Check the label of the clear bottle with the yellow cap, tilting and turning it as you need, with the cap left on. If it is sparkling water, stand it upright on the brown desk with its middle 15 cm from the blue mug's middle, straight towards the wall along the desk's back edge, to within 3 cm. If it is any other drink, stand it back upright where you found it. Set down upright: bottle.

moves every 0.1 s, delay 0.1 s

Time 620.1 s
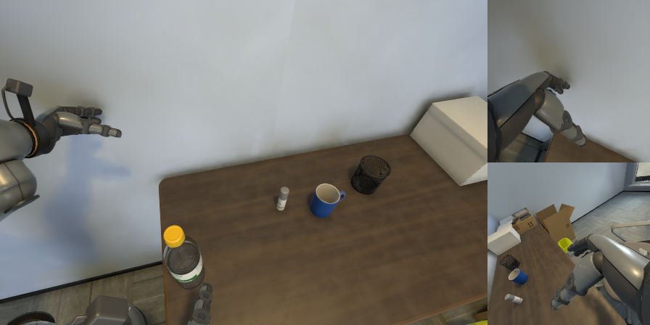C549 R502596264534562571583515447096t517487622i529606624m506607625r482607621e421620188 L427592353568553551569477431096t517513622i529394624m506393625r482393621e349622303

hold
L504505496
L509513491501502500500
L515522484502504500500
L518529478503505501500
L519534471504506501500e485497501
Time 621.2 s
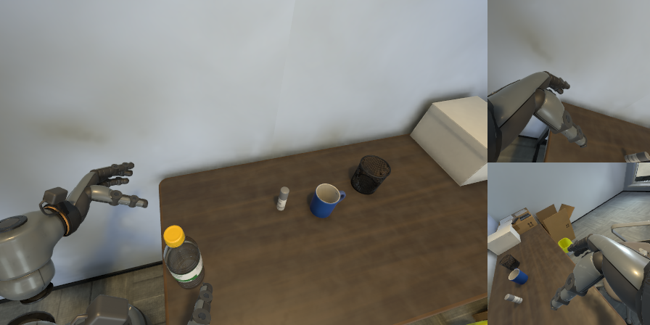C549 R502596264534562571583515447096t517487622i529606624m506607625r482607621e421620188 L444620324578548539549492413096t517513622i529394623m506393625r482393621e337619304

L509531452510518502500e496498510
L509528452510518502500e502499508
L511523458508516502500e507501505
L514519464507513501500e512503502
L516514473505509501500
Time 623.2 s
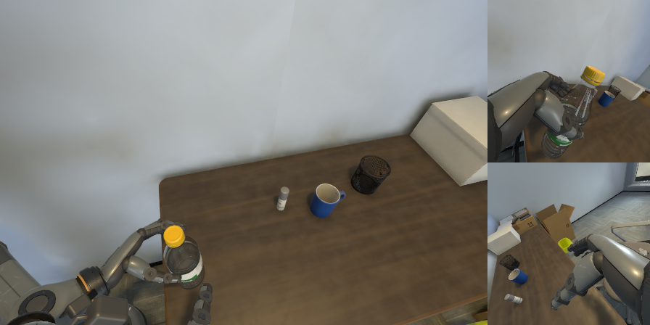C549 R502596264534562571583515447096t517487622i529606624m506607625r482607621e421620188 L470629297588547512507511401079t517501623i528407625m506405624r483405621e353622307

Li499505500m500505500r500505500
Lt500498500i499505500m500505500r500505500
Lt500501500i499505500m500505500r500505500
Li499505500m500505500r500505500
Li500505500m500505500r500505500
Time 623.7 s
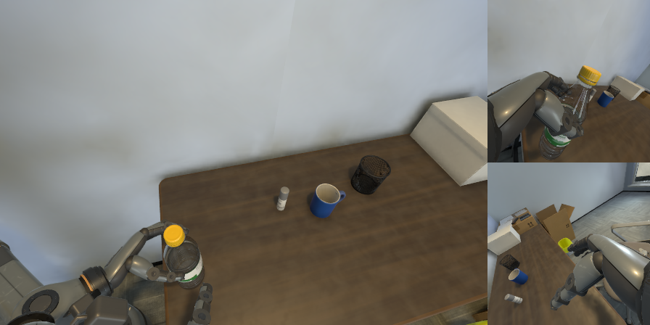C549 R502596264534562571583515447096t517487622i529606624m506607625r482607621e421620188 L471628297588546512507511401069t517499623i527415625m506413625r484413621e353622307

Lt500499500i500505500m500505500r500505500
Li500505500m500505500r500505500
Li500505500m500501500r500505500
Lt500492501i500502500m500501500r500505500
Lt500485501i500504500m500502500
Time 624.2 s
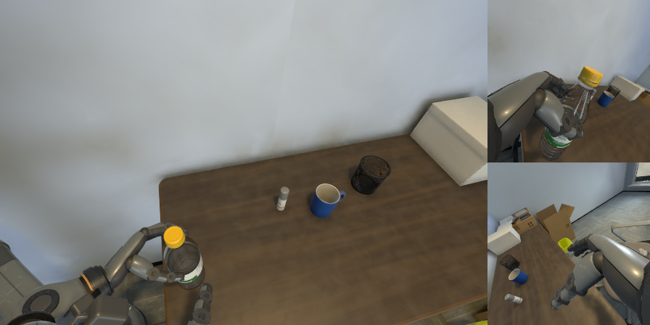C549 R502596264534562571583515447096t517487622i529606624m506607625r482607621e421620188 L471628297588546512507511401066t517500623i527419625m506416625r484420621e353622307

Lt500480500i499507499m500504499
Li499508499m500505499
Li499510499m500506499r500502500
L500499501r500503500
L503490503
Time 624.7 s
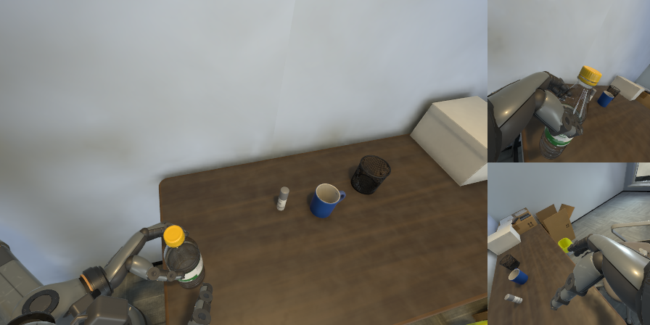C549 R502596264534562571583515447096t517487622i529606624m506607625r482607621e421620188 L471628297588546512507511401062t517496624i527419625m506416625r485422621e353622307

L507480506e507500503
L514471513e514500504
L520468520t504483500i499508499e519500503
L528467526e529498512
L533469529e540493528
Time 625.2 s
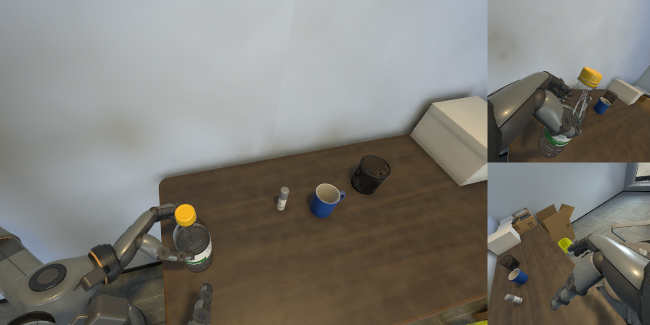C549 R502596264534562571583515447096t517487622i529606624m506607625r482607621e421620188 L478617304588547512507511401062t515497623i527420625m506417625r485422621e359622308

L535470532499499500500e542489531
L536472534e538488523
L537474534e535486519
L537476534e533485518
L537477535500499499500e532482518
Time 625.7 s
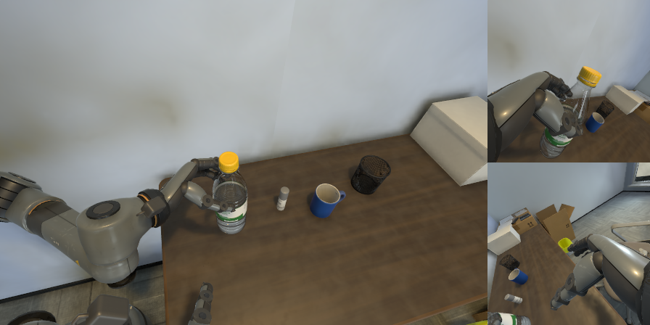C549 R502596264534562571583515447096t517487622i529606624m506607625r482607621e421620188 L497603323587547512508510401062t516497624i527420625m506417625r485423621e379616322

L537478535e531481515
L537478535500499499500e530481511
L537479535e530480509
L537480535500499500500e530478508
L537481536e529475507
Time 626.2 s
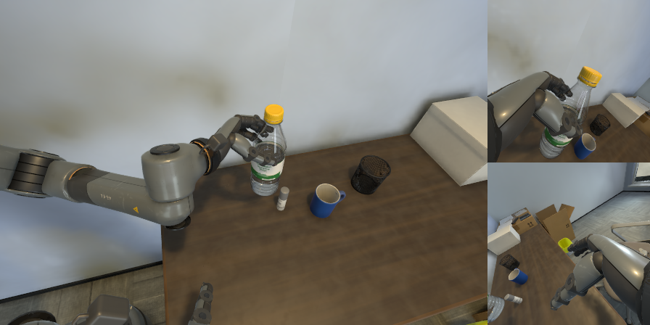C549 R502596264534562571583515446096t517487622i529606624m506607625r482607621e421620188 L519591345587547514510510401062t516497624i527420625m506417625r485423621e399604331

L538481536500499499500e529472506
L538482536e529470505
L537483535e530468503
L536483534500499500500e529465500
L532485530t504483500
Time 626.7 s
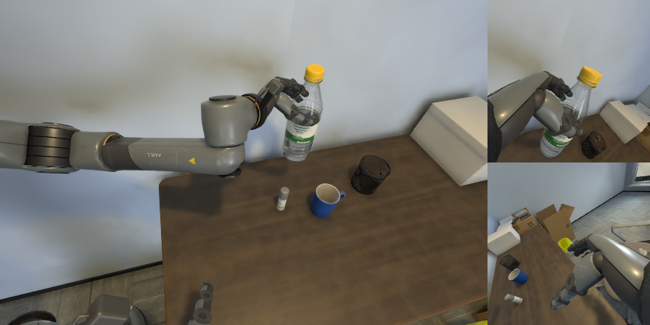C549 R502596264534562571583515446096t517487622i529606624m506607625r482607621e421620188 L538583363587547515511510401062t516497624i527420625m506417625r485423621e411591333

L529487527
L524490522
L520491518
L515493514
L510495510
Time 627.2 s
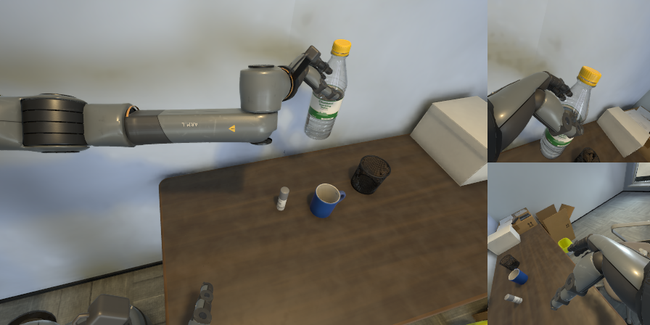C549 R502596264534562571583515446096t517487622i529606624m506607625r482607621e421620188 L552577377587547515512511401062t517497624i527420625m506417625r485423621e427569328

L504497505
hold
hold
L499499500
hold
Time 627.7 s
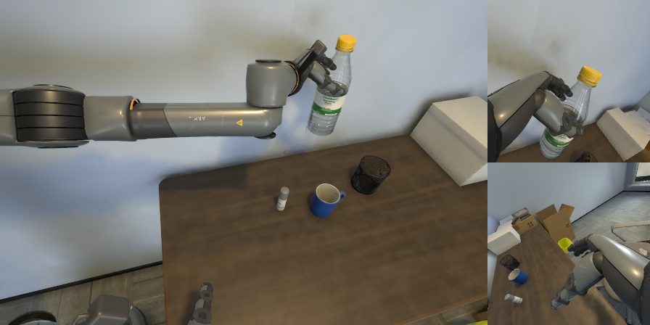C549 R502596264534562571583515447096t517487622i529606624m506607625r482607621e421620188 L554577379587547515512511401062t517497624i527420625m506417625r485423621e428565327

R499501499 L499499499
R499504499e500505500 L499503499e500505501
R499510499e501511500 L499509500e500511500
R499515500e501517501 L499514500e500516500
R500520500e499519500 L500519499e500519500
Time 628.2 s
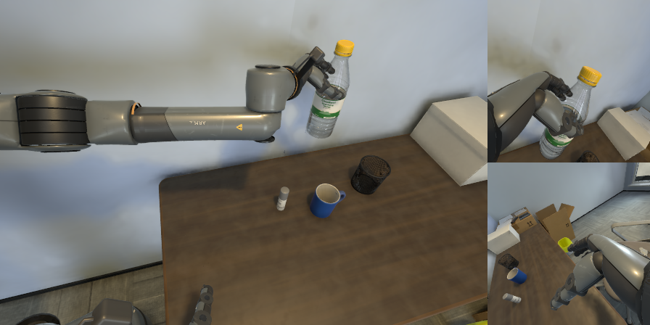C549 R502600264534562571583515447096t517487622i529606624m506607625r482607621e421624188 L554581379587547515512511401062t517497624i527420625m506417625r485423621e428569327

R500524500e497521498 L499523500e500521500
R499524499e497521498 L499522500e500521500
R499522499e498521499 L499521499e500521500
R499520500e499520500 L499518499e500521500
R499519500e501520500 L499517499e500520500
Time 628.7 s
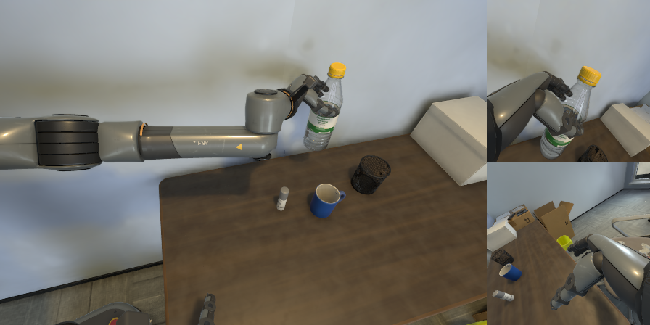C549 R502612264534562571583515447096t517487622i529606624m506607625r482607621e420633188 L554593379587547516512511401062t517497624i527420625m506417625r485423621e428579326

R499519500e501521500 L499518499e500520500
R499519499e500521500 L499518500e500520500
R499519499e500521501 L499518500t501483500e500520501
R499520500e500521500 L499518500e500520501
R499520500e500521500 L499518499e500520500
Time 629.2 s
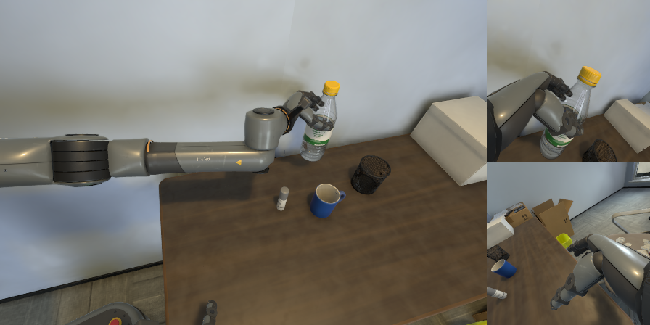C549 R502624264534562571583516447096t517487622i529606624m506607625r482607621e420646188 L554605379587547515512511401062t516497624i527420625m506417625r485423621e428592326

R499519499e501520500 L499518499e500520500
R500518499e501520500 L499517499e500520501
R500519500e501520501 L499517500e500520501
R499520500e500520500 L499518500e500520500
R499520500e500520500 L499518500t504483500e500520500
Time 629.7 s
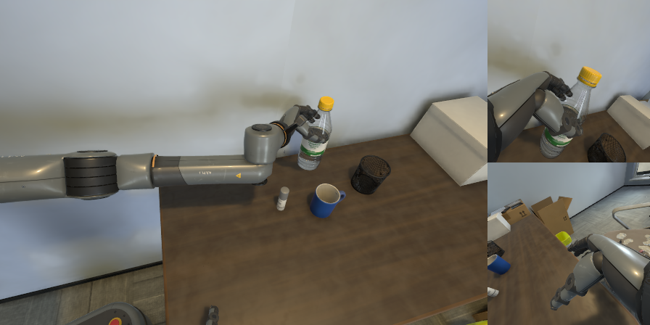C549 R502635264534562571583515447096t517487622i529606624m506607625r482607621e420657188 L554616379587547515512511401062t516497624i527420625m506417625r485423621e428603326

R499519499e500520500 L499518499e500520500
R499519499e500520500 L499518499e500520501
R499518500e501520501 L499517499e500519501
R499514500e504520502 L499512500e500518501
R499509500e505516503 L499507500e500514501
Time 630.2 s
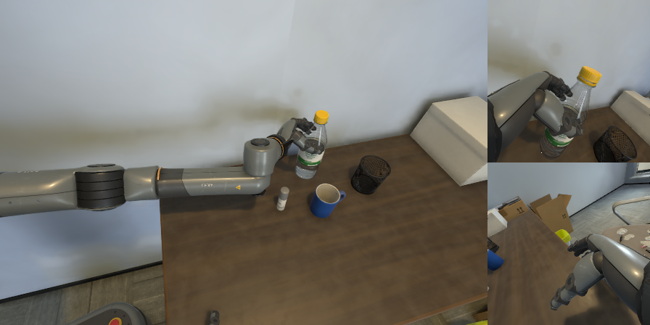C549 R502645264534562571583515447096t517487622i529606624m506607625r482607621e420666188 L554625379587547515512511401062t517497624i527420625m506417625r485423621e428612326

Le502506500
hold
hold
hold
hold
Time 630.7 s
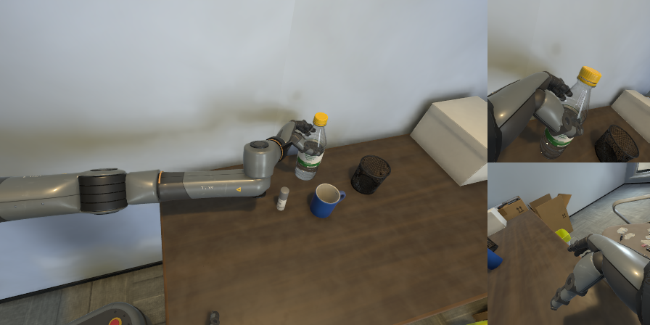C549 R502646264534562571583515447096t517487622i529606624m506607625r482607621e421670188 L553626379587547516512511401062t517497624i527420625m506417625r485423621e428615326

R500500499 L499501499
L499503499
L499504500
L500502500
L500501500
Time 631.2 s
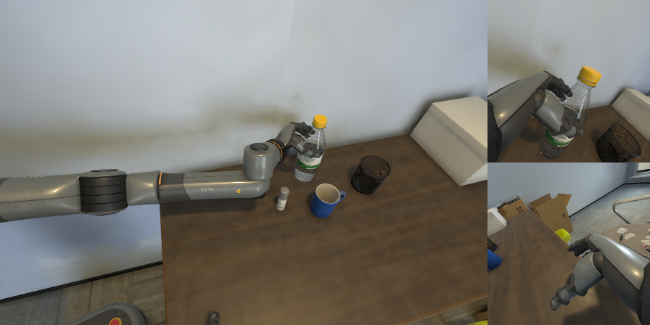C549 R502646264534562571583515447096t517487622i529606624m506607625r482607621e421670188 L554629379587547515512511401062t517497624i527420625m506417625r485423621e428616326

L499500499
hold
hold
hold
hold
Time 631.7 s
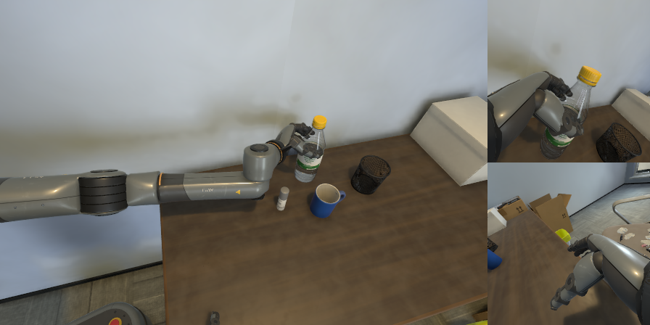C549 R502646264534562571583515447096t517487622i529606624m506607625r482607621e421670188 L553629379587547515512511401062t518497624i527420625m506417625r485423621e428616326

L499500500t500492500i500504500m500502500r500501500
Lt499500500i500501500m500501500r500499500
Lt500501500i500499500m500499500
Lt500501500i500498500m500498500r500498500
Lt500501500i500497500m500497500r500497500
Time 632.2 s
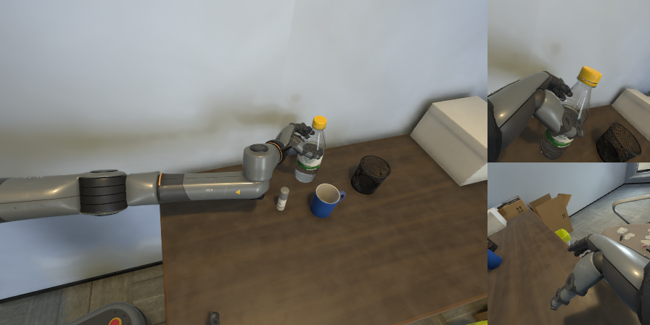C549 R502646264534562571583515447096t517487622i529606624m506607625r482607621e421670188 L553629379587547515512511401066t518500623i527418625m506416625r485422621e428616326

L499500500t500502500i500497500m500497500r500497500
L496498500t500508500i501488500m500489500r499488500
L492494499t500512498i502483500m500485500r498482500
L488491498t500511498r499484499
L484487496t500503500r499489499e486519518
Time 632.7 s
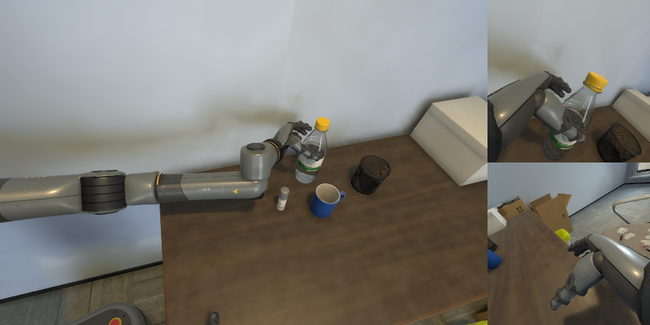C549 R502646264534562571583515447096t517487622i529606624m506607625r482607621e421670188 L551627378587547515512511401090t517509623i528403625m506403625r483407622e426619328

L479484493t500497501
L475482490t500494502r500497500
L473480486
L472479481
L474482480
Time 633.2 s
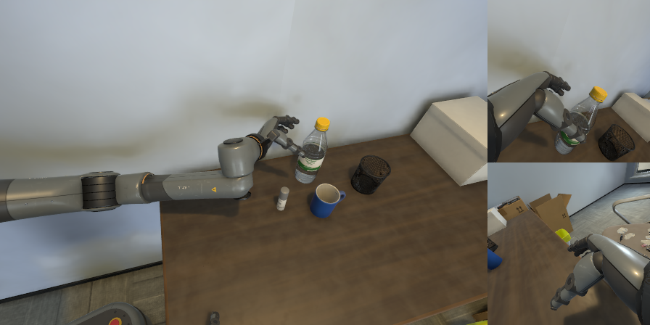C549 R502646264534562571583515447096t517487622i529606624m506607625r482607621e421670188 L537617371587547515512511401091t517507624i529399625m506399625r483399621e416632336

L478485482
L484489485e494506502
L489492488
L494496493
hold
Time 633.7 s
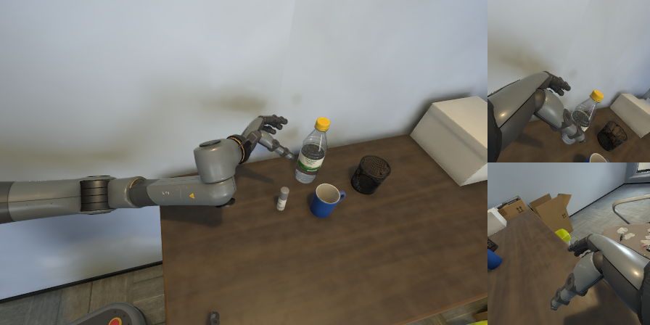C549 R502646264534562571583515447096t517487622i529606624m506607625r482607621e421670188 L529611363587547515512510401091t517507624i529399625m506399625r483399621e412636337

hold
hold
hold
hold
hold
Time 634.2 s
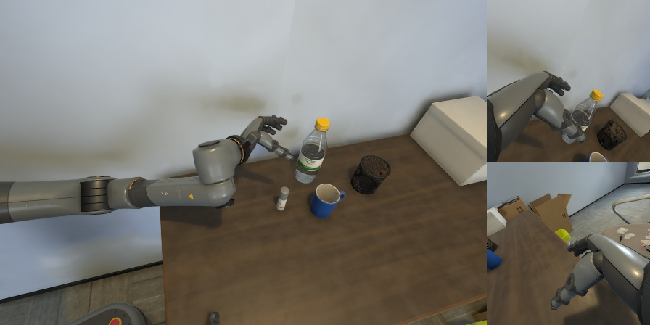C549 R502646264534562571583515447096t517487622i529606624m506607625r482607621e421670188 L529611363587547515512510401091t517507624i529399625m506399625r483399621e413636337

hold
L500500500
hold
hold
hold
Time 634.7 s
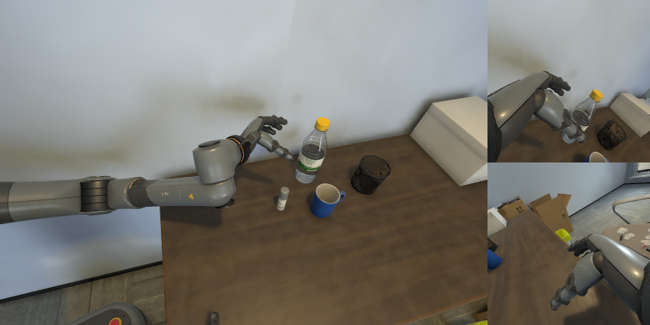C549 R502646264534562571583515447096t517487622i529606624m506607625r482607621e421670188 L529611363587547515512510401091t517507624i529399625m506399625r483399621e413636337

done
